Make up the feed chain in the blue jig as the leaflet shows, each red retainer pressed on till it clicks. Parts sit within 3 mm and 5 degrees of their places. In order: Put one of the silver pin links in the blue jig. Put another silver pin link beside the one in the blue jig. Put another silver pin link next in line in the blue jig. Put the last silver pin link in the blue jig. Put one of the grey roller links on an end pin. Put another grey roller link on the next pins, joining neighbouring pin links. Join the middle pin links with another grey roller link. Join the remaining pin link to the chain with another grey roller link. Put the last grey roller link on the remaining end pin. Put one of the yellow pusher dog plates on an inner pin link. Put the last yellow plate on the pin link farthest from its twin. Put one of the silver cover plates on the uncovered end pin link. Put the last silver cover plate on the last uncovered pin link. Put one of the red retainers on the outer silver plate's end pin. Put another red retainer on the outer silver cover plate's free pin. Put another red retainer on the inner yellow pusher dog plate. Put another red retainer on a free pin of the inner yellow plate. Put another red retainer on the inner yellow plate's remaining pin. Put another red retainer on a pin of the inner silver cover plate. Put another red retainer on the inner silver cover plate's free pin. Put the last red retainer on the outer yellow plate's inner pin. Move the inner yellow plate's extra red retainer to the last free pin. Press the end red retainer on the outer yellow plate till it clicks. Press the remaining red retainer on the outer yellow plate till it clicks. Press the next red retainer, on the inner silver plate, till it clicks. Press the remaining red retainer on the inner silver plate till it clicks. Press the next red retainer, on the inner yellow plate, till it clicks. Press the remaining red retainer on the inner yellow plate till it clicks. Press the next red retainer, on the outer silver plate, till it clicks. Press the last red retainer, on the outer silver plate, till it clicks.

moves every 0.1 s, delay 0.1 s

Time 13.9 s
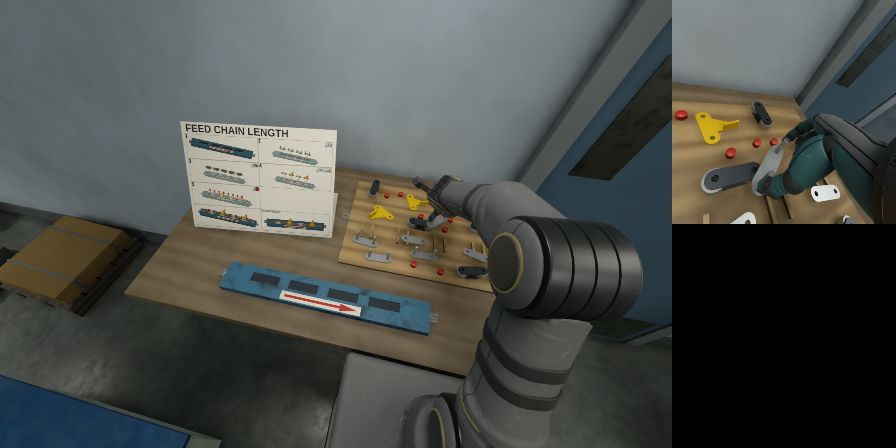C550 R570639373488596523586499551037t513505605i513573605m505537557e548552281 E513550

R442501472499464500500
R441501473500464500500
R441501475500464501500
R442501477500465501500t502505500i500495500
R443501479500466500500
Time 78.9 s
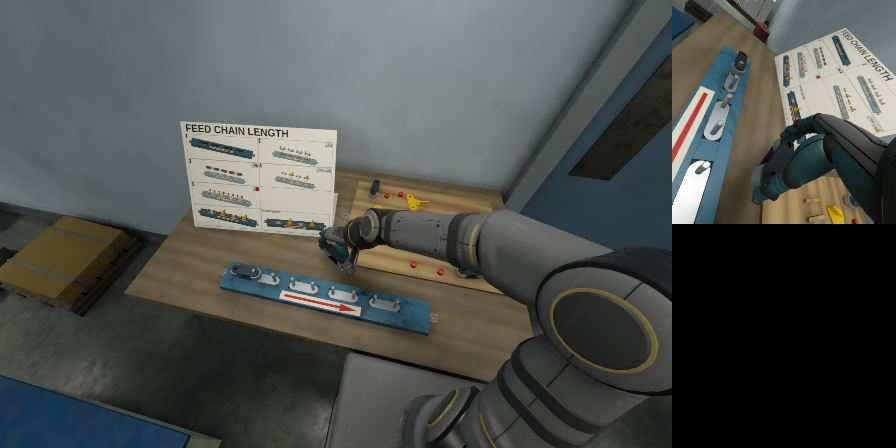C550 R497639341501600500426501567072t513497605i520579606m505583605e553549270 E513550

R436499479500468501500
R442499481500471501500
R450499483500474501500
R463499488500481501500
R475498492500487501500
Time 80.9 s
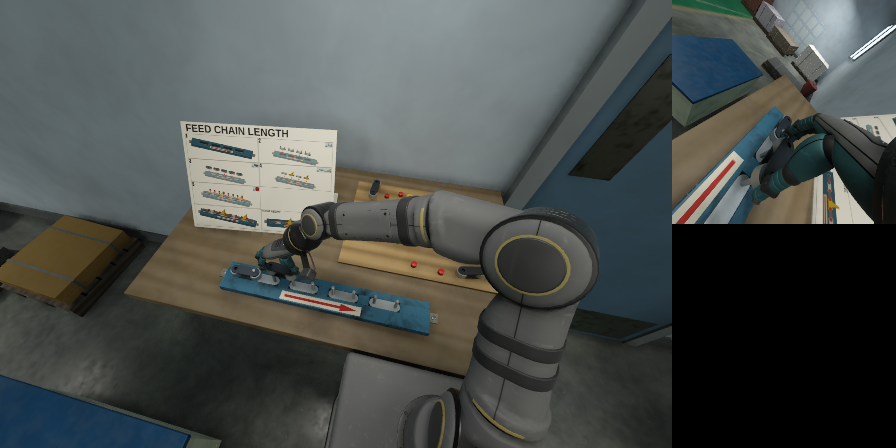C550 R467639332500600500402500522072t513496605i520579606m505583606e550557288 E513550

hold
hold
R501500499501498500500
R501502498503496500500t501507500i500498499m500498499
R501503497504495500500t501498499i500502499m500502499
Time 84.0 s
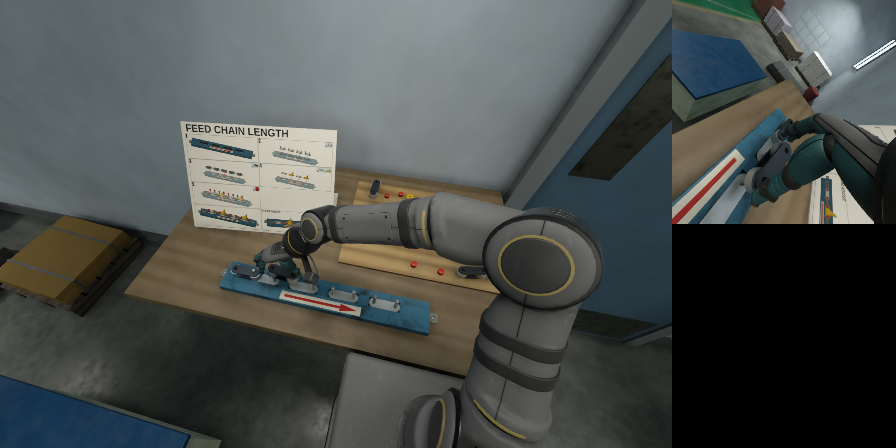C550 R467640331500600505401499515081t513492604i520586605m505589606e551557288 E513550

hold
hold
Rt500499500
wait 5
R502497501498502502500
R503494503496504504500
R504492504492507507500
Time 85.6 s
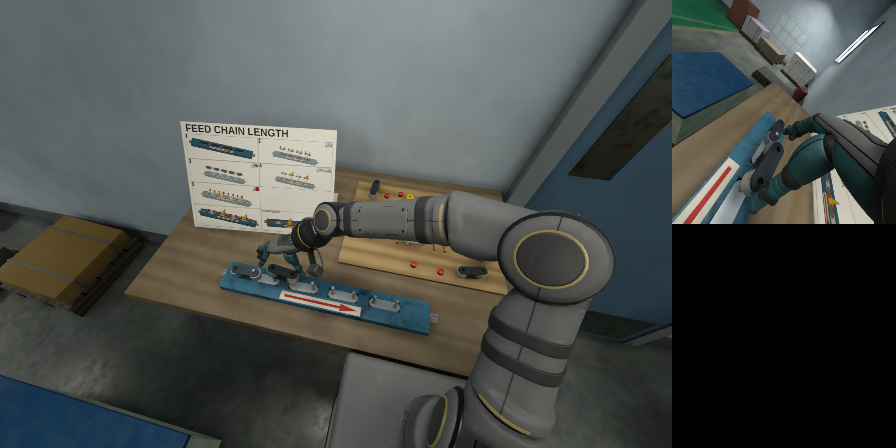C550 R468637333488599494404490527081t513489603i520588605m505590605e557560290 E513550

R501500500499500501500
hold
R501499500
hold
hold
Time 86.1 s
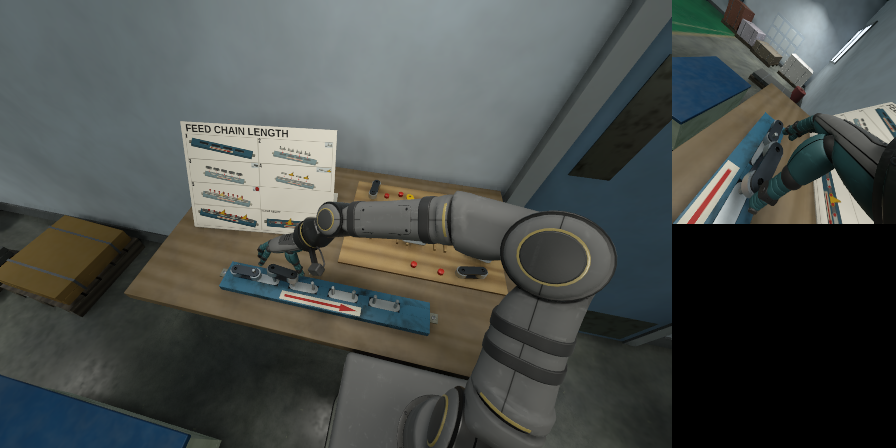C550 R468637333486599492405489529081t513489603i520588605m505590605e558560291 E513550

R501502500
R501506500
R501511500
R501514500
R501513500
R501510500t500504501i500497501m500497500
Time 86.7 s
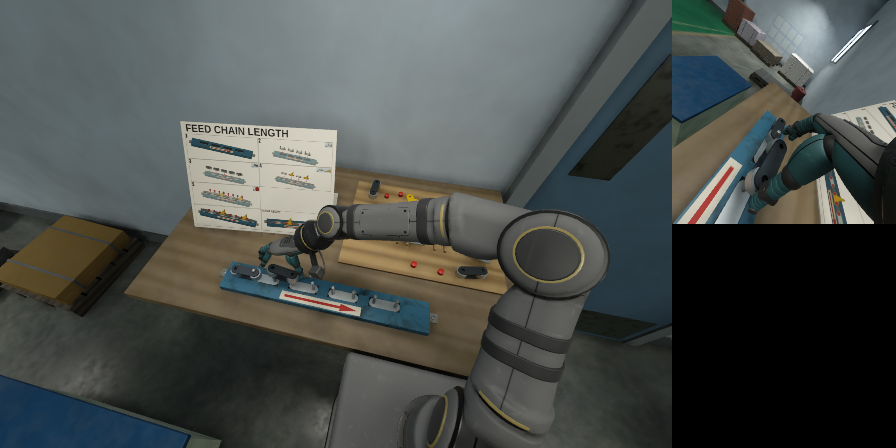C550 R468640333486599492405489528081t513489603i520588605m505590605e558561292 E513550

R501506500t500509502i500491501m500492500
R501503500t500513501i500488500m500488500
R501502500t500508501i500498500m500498500
Rt500503501i500501500
Rt500507502i499498502m500499501
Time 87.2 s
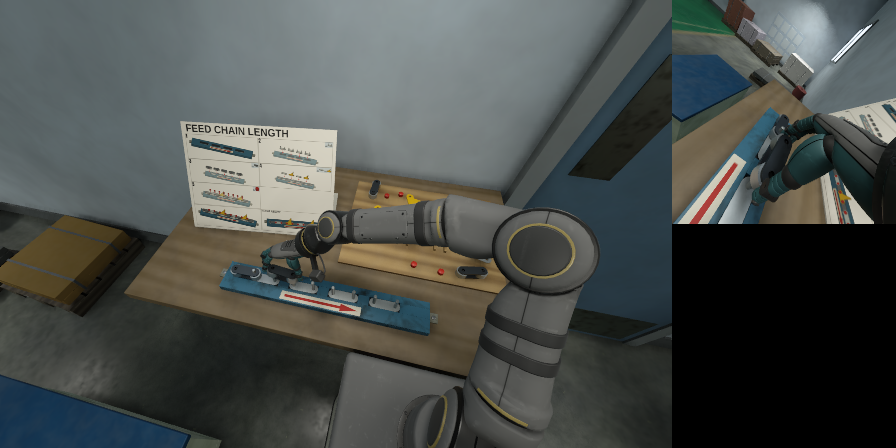C550 R468643333486599492405489529074t513496605i520583605m505582605e558563294 E513550

Rt500510502i499493502m500496500
Rt500513501i499492501m500493500
Ri500496500
Rt500493498i501506498m500498500
Rt500492498i501503498m500498500
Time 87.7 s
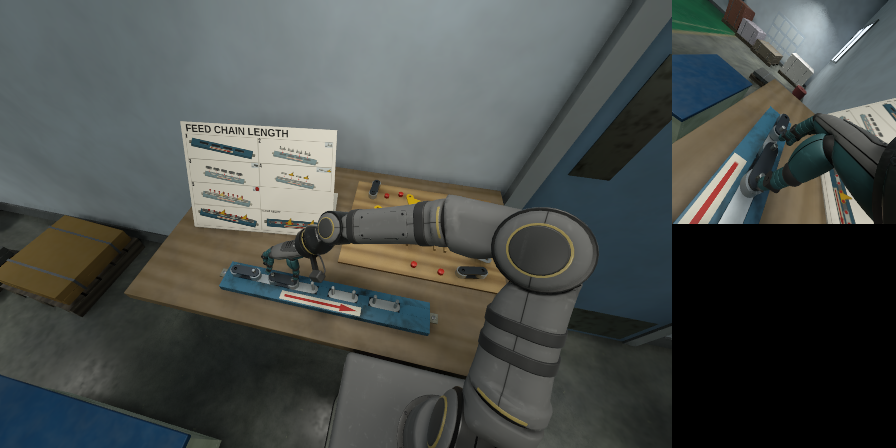C550 R468643333486599492405489529054t513509607i519574608m505577606e558563294 E513550

Rt500494498i501501497
Rt500500499
Rt500499500i500505499
Rt500497500i500508500m500502500
Rt500492500i500508500m500508500
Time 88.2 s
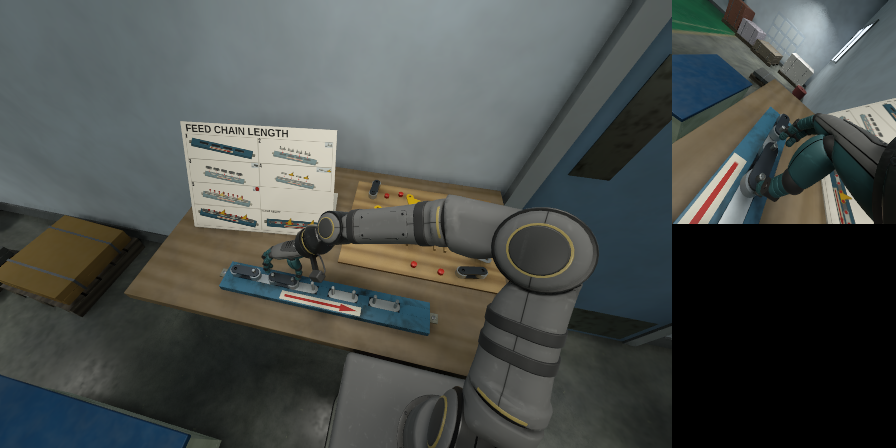C550 R468643333486599492405489529061t513502605i520577605m505576606e558563294 E513550

Rt500489499i500506500m500513500
Ri500505499m500511499
Rt500495499i500504499
hold
Rm500501500
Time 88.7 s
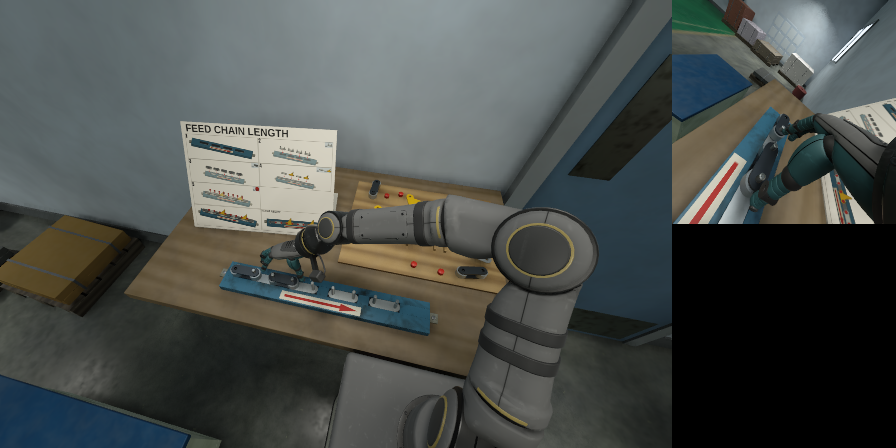C550 R468643333486599492405489529081t513490603i520589604m505589605e558563294 E513550

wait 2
R501497500
R501493500
R501488500
R501484500
R501484500
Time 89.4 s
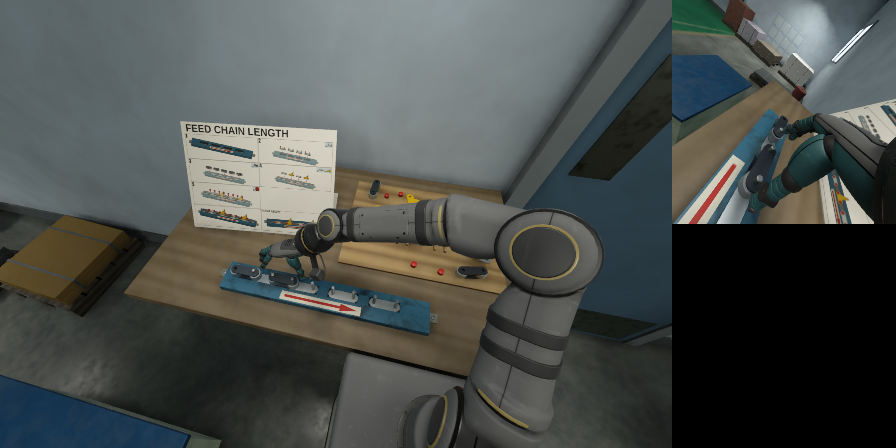C550 R468641333486599492405489528081t513490603i520589604m505590605e558562293 E513550

R501487500
hold
hold
hold
R501499500
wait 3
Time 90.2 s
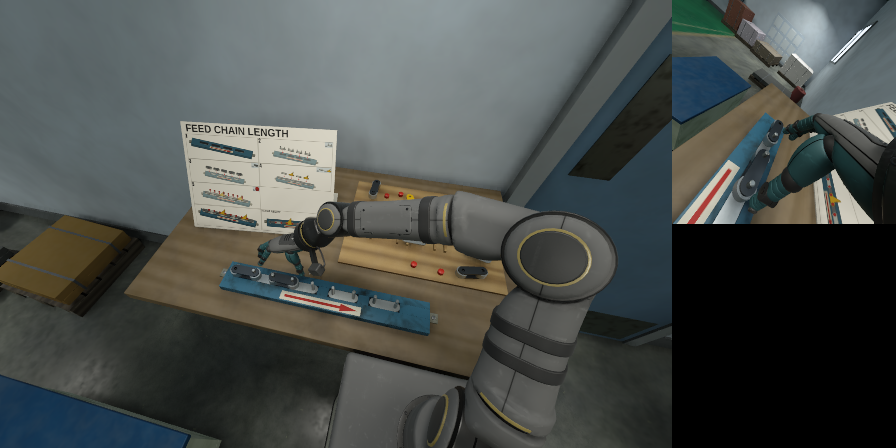C550 R468637333486599492405489529081t513489603i520589604m505590605e558560291 E513550

R500500500501499498500
R499503499502499496500
R496510498504498493500
R495517498506497491500
R495518498506497491500
R497515499505497492500
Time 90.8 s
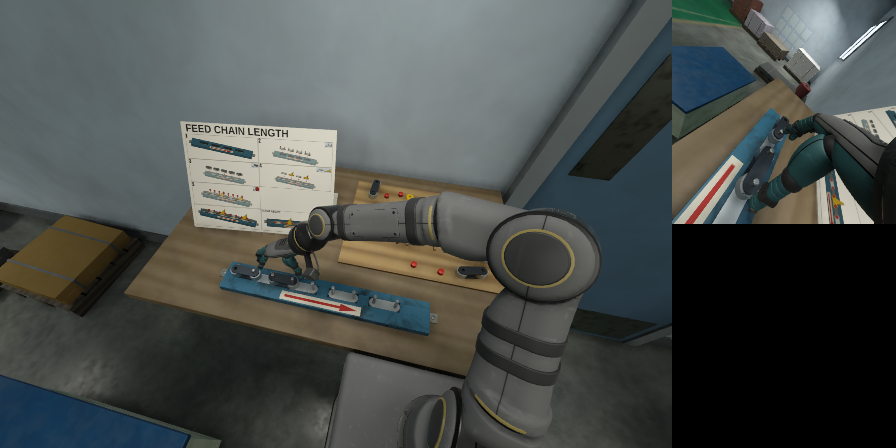C550 R467641332494600496403496525081t513489603i520589604m505590605e554559290 E513550

R499509500
hold
R501501500
hold
hold
hold
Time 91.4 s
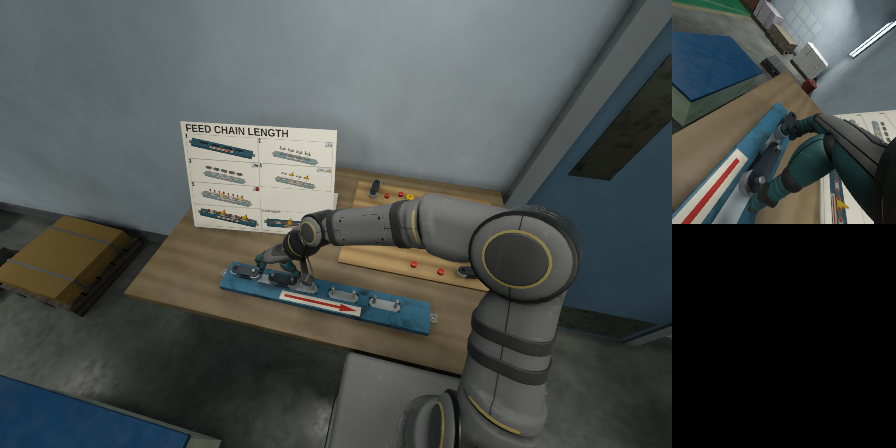C550 R466644332500600500403500523081t513489603i520589604m505590605e549558290 E513550

hold
R502501500
R502504500
R503508500
R503511500
R503513500
R502513500
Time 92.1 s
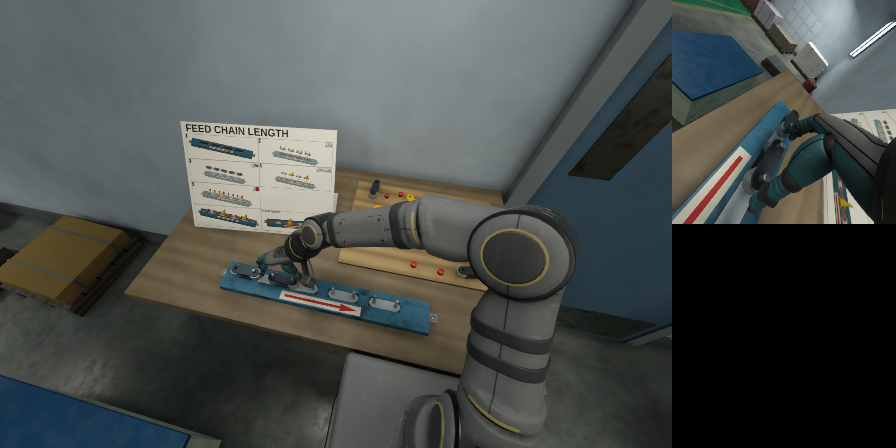C550 R467647332500600500403500523081t513489603i520589604m505590605e549559291 E513550

R502510499
R501507500t500507501i500498501m500497500
Rt500509501i500492501m500491500
R501502500t500508501i500488501m500487500
R501501500500501500500i500491500m500494500
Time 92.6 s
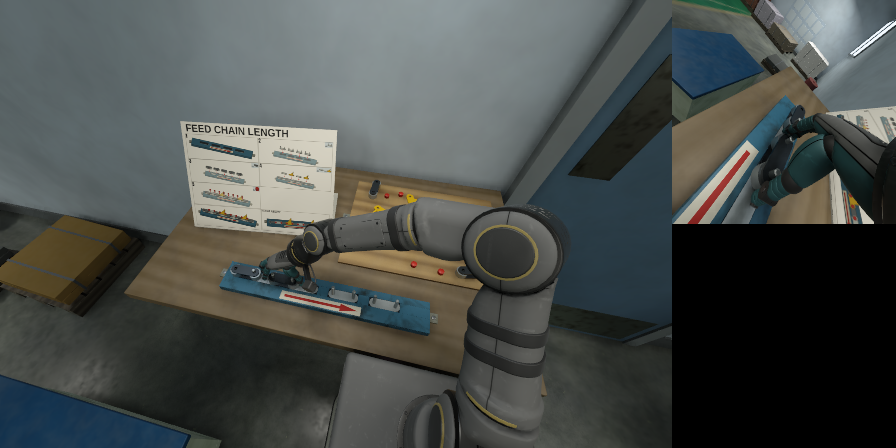C550 R467651332500600500403500523078t513495604i520586605m505586605e548561293 E513550

Rt500507501i499501500m500501500
Rt500514502i499499502m500500501
Rt501518502i499496502m500497501
Rt501514502i499492502m500495501
Rt501514501i499490502m501493500
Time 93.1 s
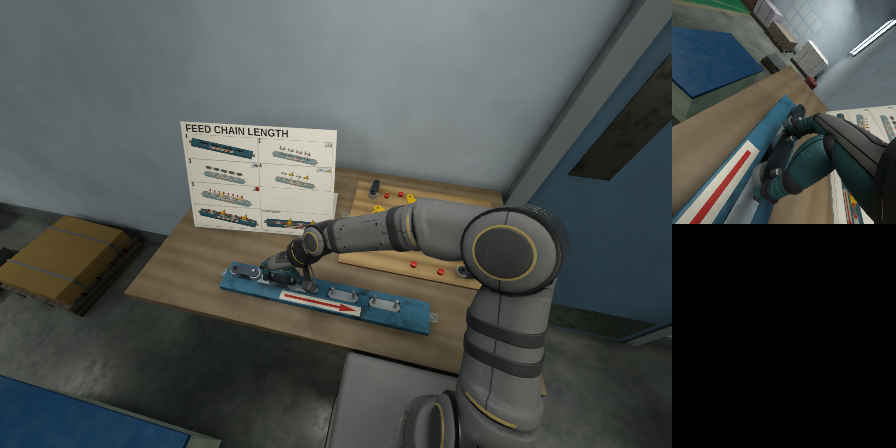C550 R467651332500600500403500524073t512498605i520586605m505583606e548560293 E513550

Rm501494500
Rm501495500
Rt501515501
hold
R501497501
R501493501
R501484502
R501474501
R501470501
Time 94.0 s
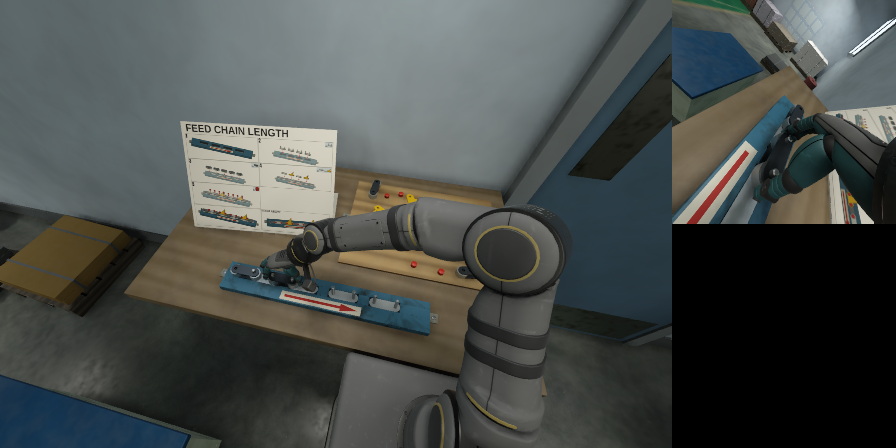C550 R467649332500600500403500524072t513498605i520585606m505582606e549560292 E513550

R501473500
R500481500
R500489500
hold
hold
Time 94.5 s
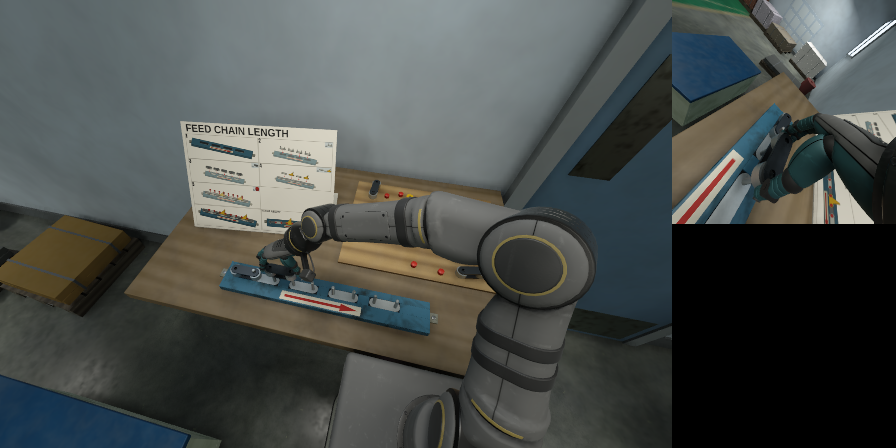C550 R467640332500600500403500524072t513498605i521585606m505581606e550557288 E513550

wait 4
R502500500500501500500
R502502501
R502504501
R501505500
R501506500
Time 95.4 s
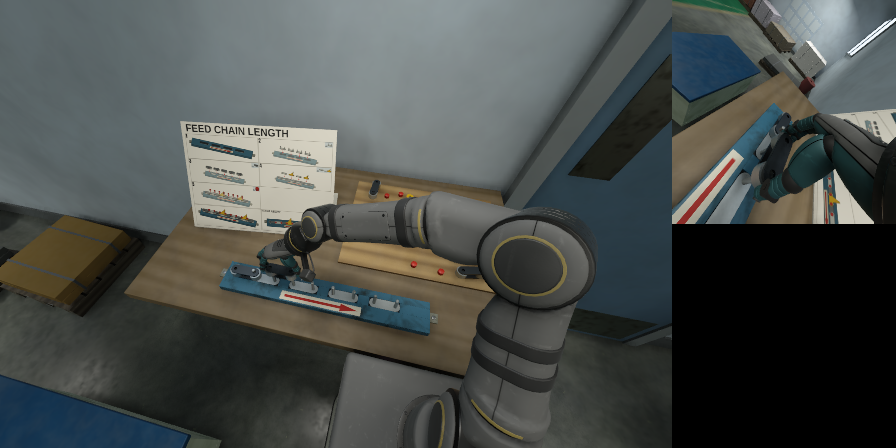C550 R467641333500600500403500525072t513498605i520585606m505581606e549557288 E513550

R501506500
R501506500
R501506500
R501506500
R501506500
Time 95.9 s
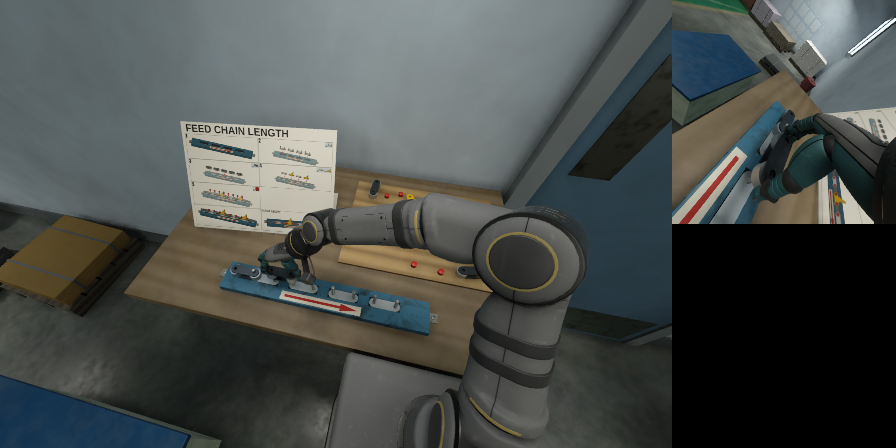C550 R467644332500600500403500525072t513498605i521585606m505581606e549558290 E513550

R501506500
R501506500
R501506500t502515501
R501506500
R501506500
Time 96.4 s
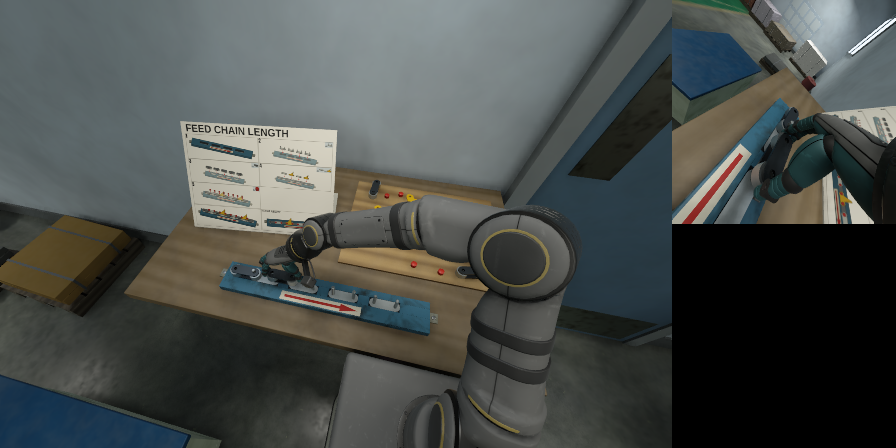C550 R467647332500600500403500525072t513498605i521585606m505581606e549559291 E513550

R501506500
R501506500
R501505500
R501503500
hold
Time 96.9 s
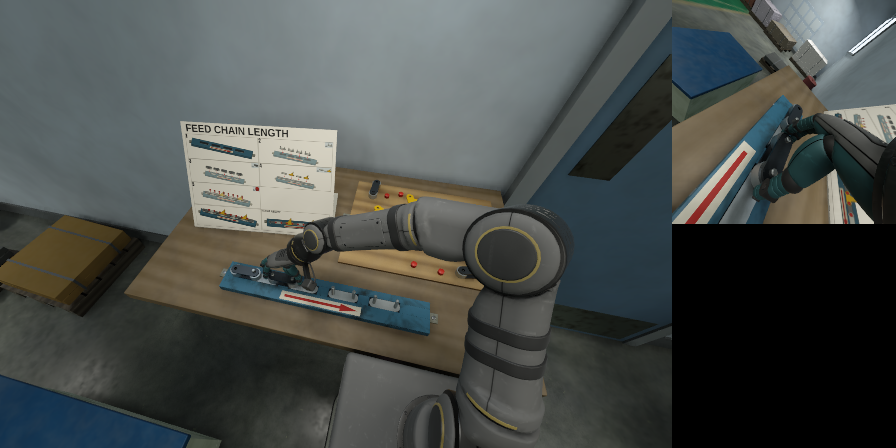C550 R467650332500600500403500525072t514498605i521585606m505581606e548560292 E513550

R501500500501501500500
hold
hold
hold
R501500501t500510501i498493501m501497500
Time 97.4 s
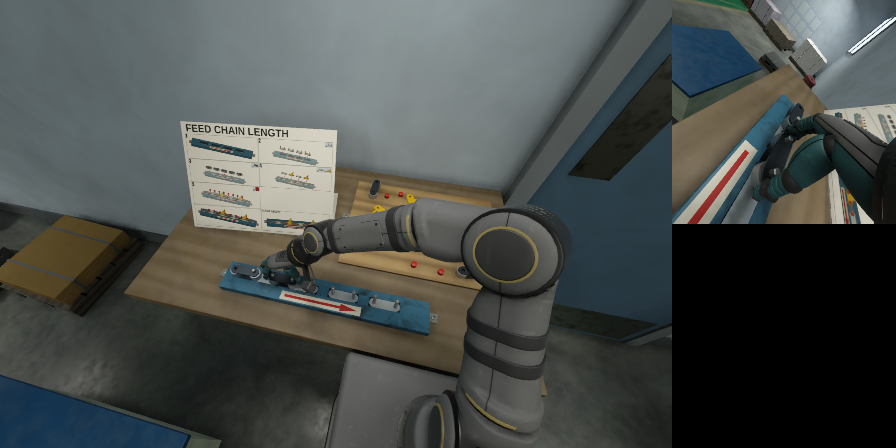C550 R467650332500600501403500526072t514498605i521585606m505581606e548560292 E513550

Rt500503500i500498500m500499500
Rt500499500i500501500m500501500
Rt500499500m500502500
Rt500498500i500501500m500502500
Rt500498500i500502499m500503500
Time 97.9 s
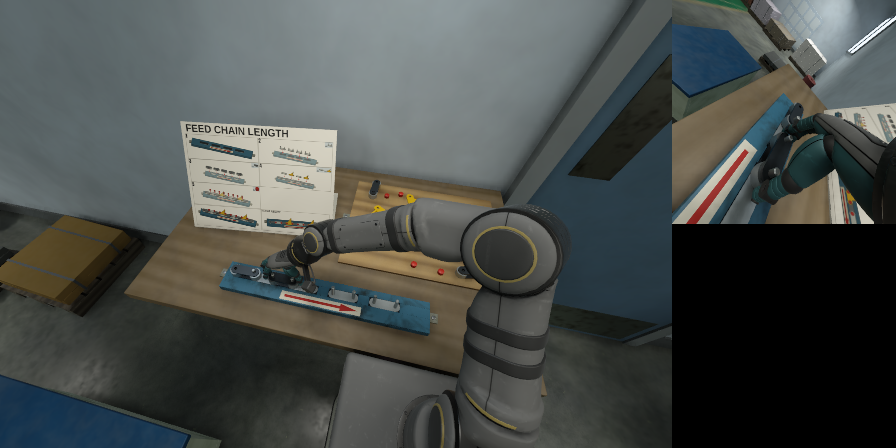C550 R467651333500600501403500526077t513496604i521587605m505583606e548560292 E513550

Rt500498500m500503500
Rt500498500m500503500
Rt500498500
R501497500t500498500i499499501m500502500
R501491500
R503481501t500497499i499501500m500503499
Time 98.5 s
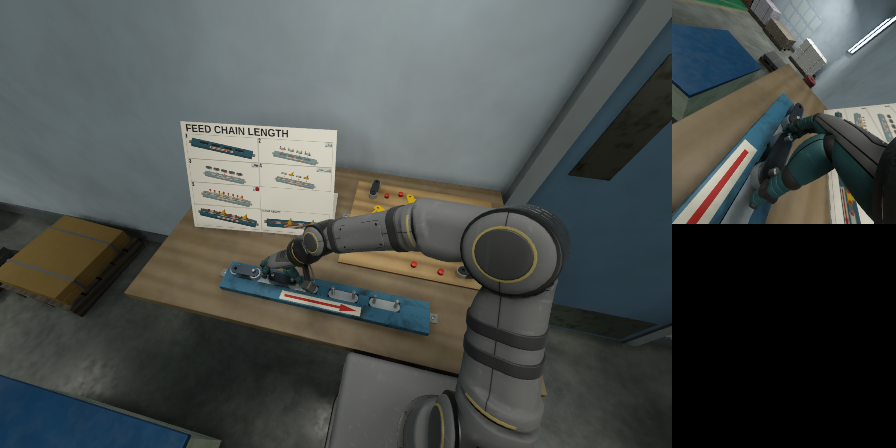C550 R467650333500600501403500526081t513492604i520588604m505587606e548560292 E513550

R507471502
R515468506499501500500
R527472513499503500500
R540481520
R553490526
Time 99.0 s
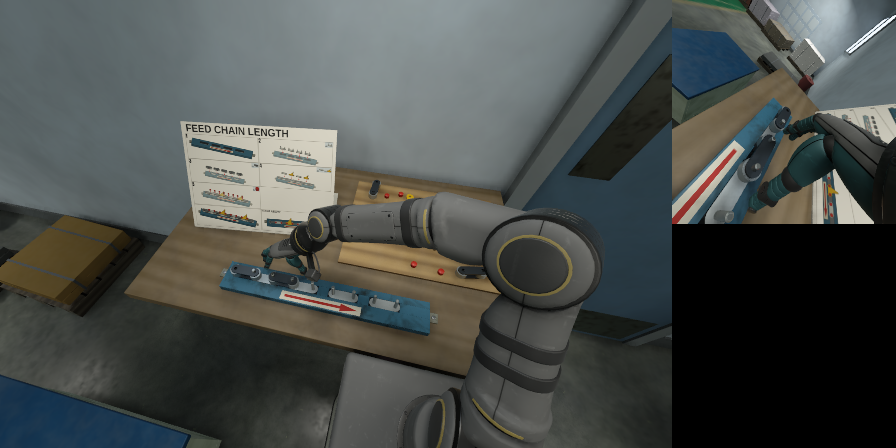C550 R473639335500600500404500528081t513489603i520589604m505590605e554556286 E513550

R560496529
R564499532
R565500532
R566500532
R566500532
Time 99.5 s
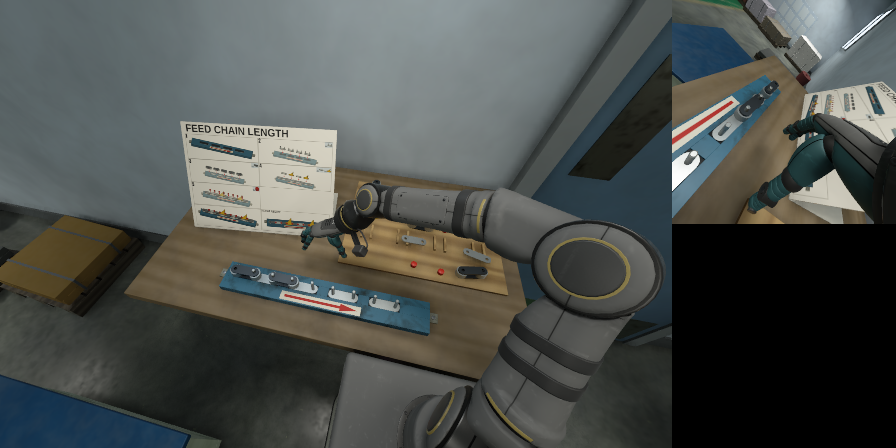C550 R495638346500600500404500529081t513489603i520589604m505590605e566559286 E513550

R565500532
R565500532
R565500532
R565500532
R565500532
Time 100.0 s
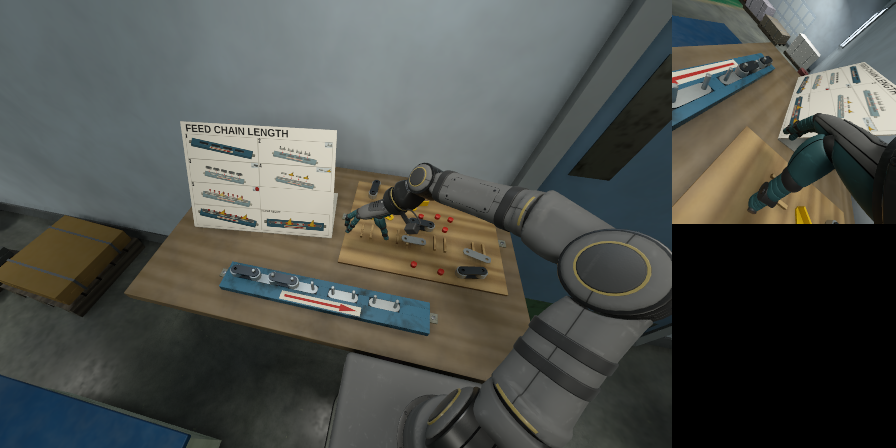C550 R522638360500600500404500528081t513489603i520589604m505590605e577566287 E513550

R565501532
R565502532
R562509531
R557519528
R546525523
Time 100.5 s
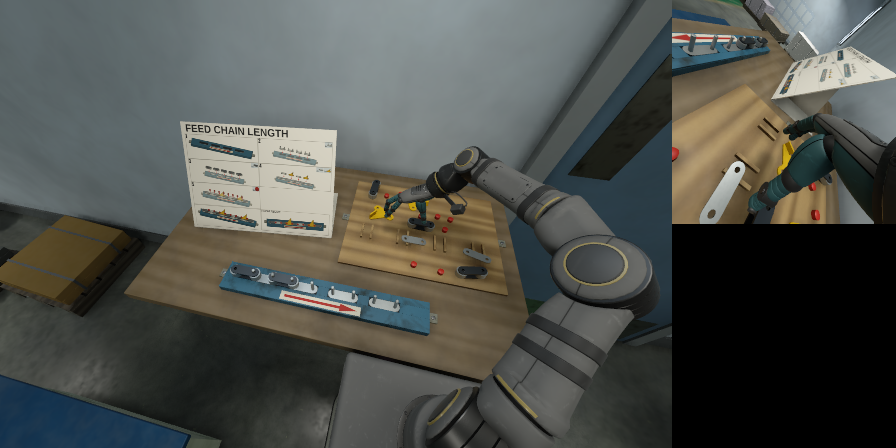C550 R550639373500600500404500528081t513489603i520589604m505590605e583577292 E513550

R534525516
R521518510
hold
hold
hold
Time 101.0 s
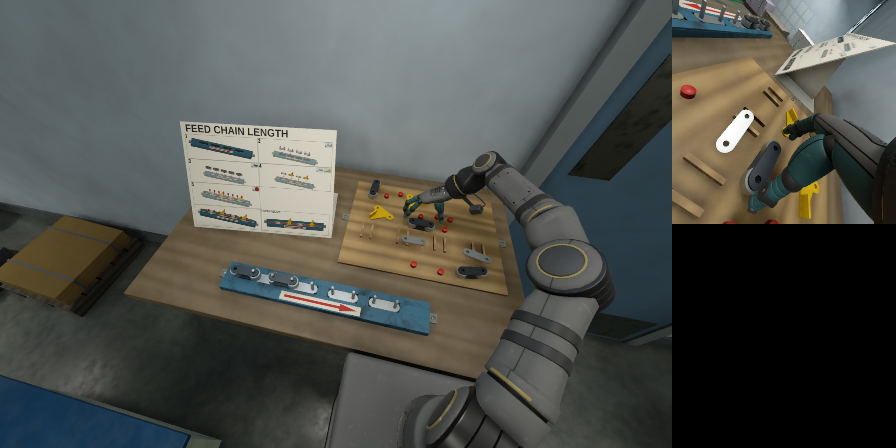C550 R563647380500600499404500528081t513489603i520589604m505590605e584588298 E513550

R500500500
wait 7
R499503499
R499506499
R499512499
R500514499500501501500
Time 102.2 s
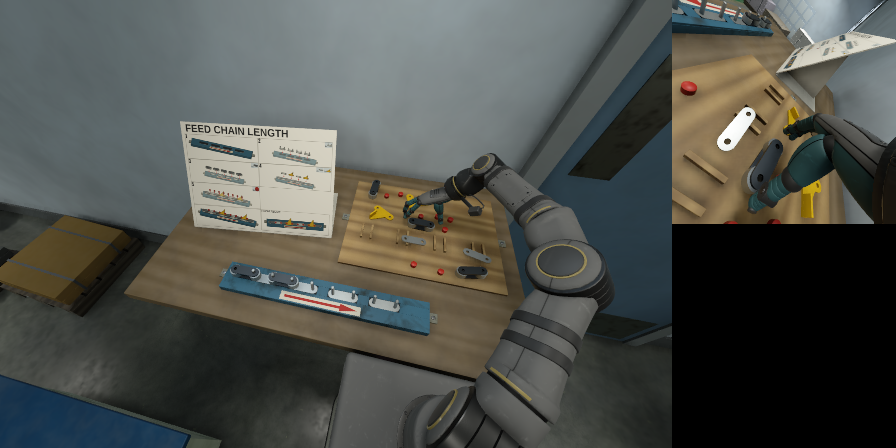C550 R563649380500600500404500529081t513489603i520589604m505590605e584588298 E513550

R500514499
R500511499t499507501i500497501m500496500
R500507499500500500500t499509501i500492501m500491500
Rt500508501i500489501m500487501
Rt500502501i500494501m500499501
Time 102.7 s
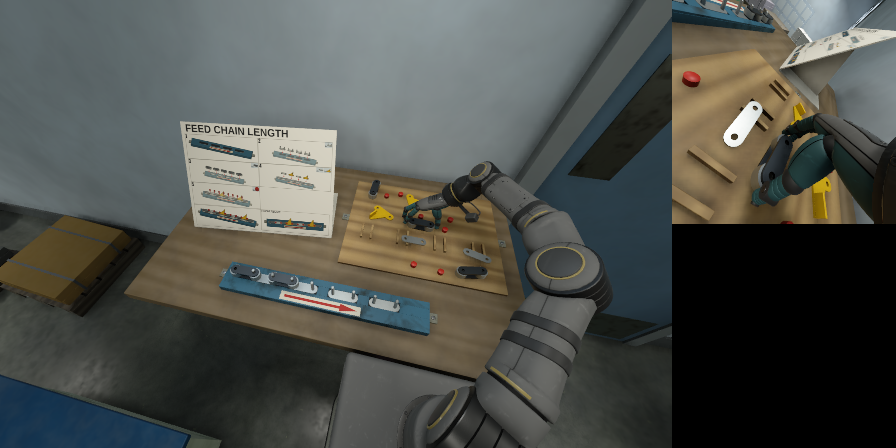C550 R563654379499600500404500529076t513495604i520584605m505584605e585590299 E513550

Rt500508502i500500501m500501501
R501500500t501515502i500499501m500499500
Rt501517502i500496501m500495500
Rt501514502i499493502
Rt500513501i499491502m501494500
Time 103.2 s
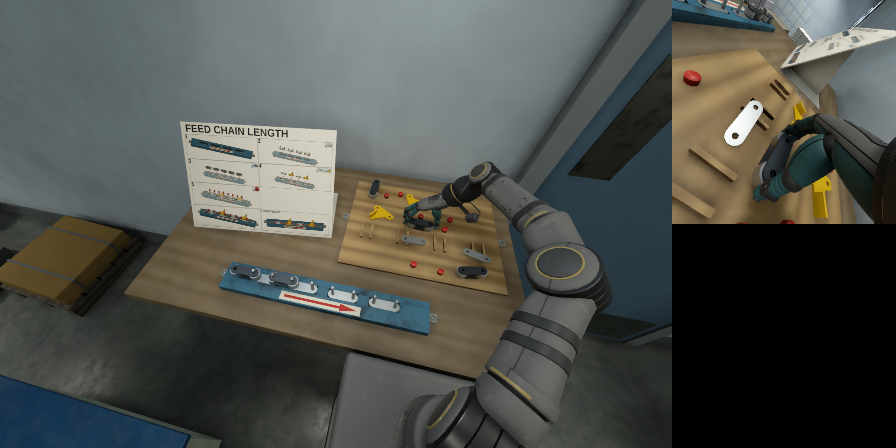C550 R563654379500600500404500529073t513498605i520586605m505582606e585590299 E513550

hold
Ri499490502
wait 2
R496496499500499500500
R492490497
R482480494500498500500
R474471490500497500500
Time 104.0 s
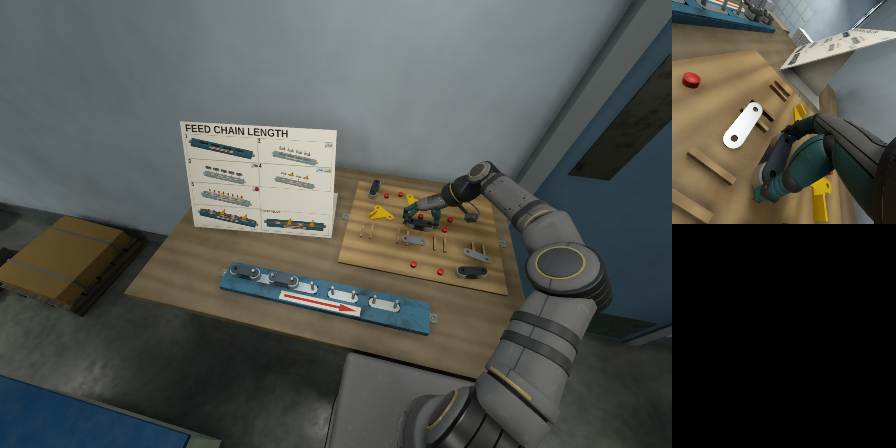C550 R562653379500600500404500529072t512498605i521584606m505581606e585589298 E513550

R463466486t502513501
R456468483
R451475479
R450485477
R450492474
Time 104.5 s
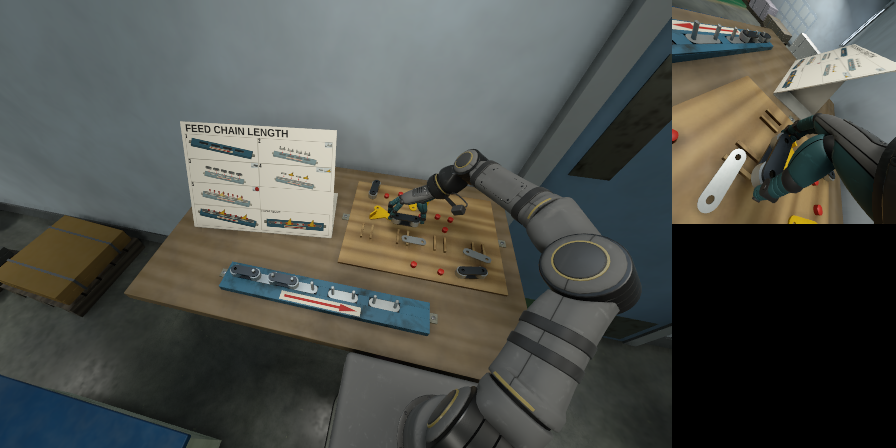C550 R547641374500600500403500526072t513498605i521584606m505581606e582578294 E513550

R451496471e494481487
R451498468e493481487
R452499465
R452499462
R453499459
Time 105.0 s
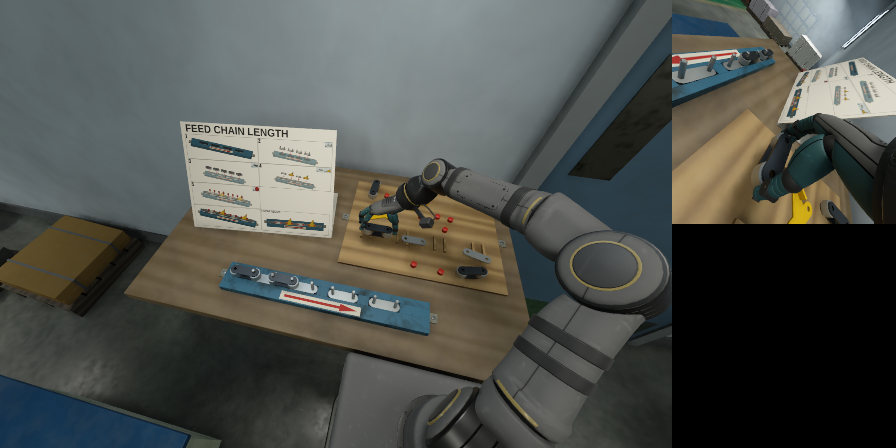C550 R526640362500600500403500526072t513498605i521584606m505581606e578568288 E513550

R454499456i497491501
R454499453
R454499451
R456499450
R461499454
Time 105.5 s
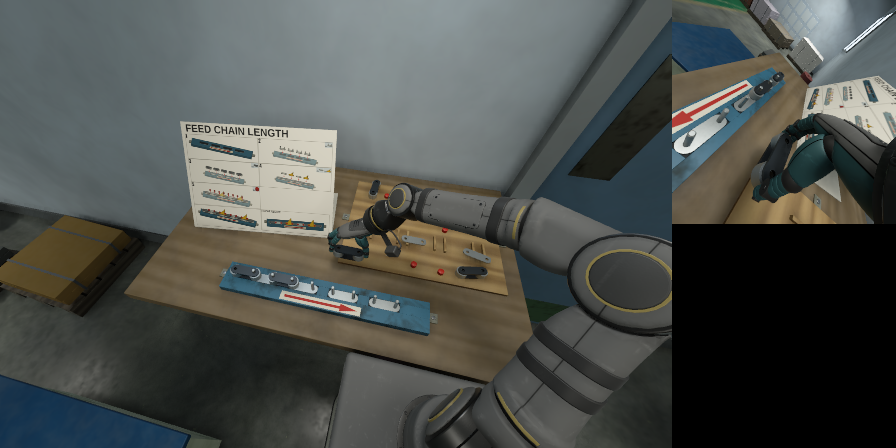C550 R506640343500600500404500526072t513498605i519584605m505581606e572559281 E513550

R468500460
R477500470
R485499480
R492499489
Rt499513501i499492502
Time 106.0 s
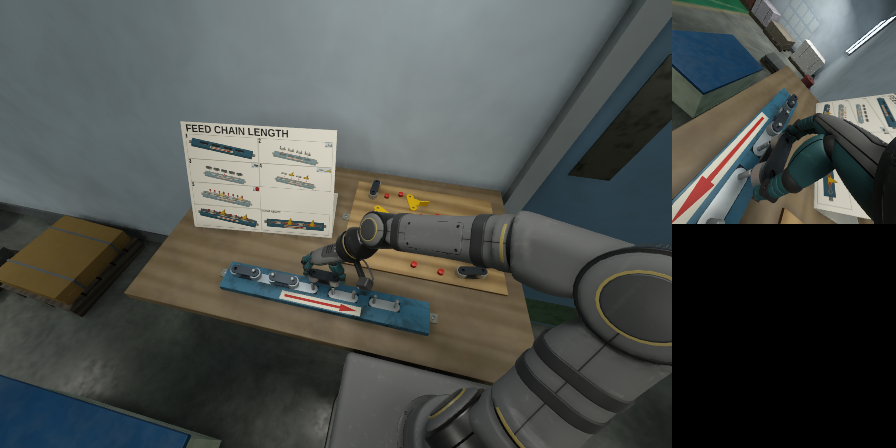C550 R493640328500600500404500526072t514498605i519584605m505581606e566554275 E513550

hold
hold
hold
hold
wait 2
R501501500501500500500
